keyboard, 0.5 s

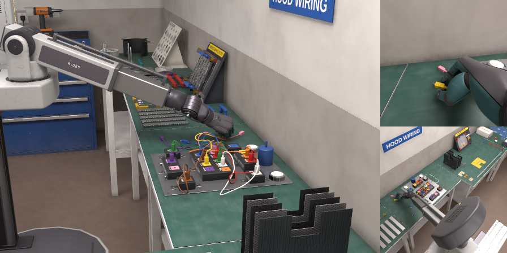R 145 660 1850, 14 76 63, 98 0 -22, 8, tips 15 28 122, 15 67 123, 6 36 87, -9 31 78, -18 32 70. Base. Camera 678, 0 33 95, 100 0 0

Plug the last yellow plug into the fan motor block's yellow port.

> d1 f5 x3 thumb 0 4 0 index 1 -4 -1
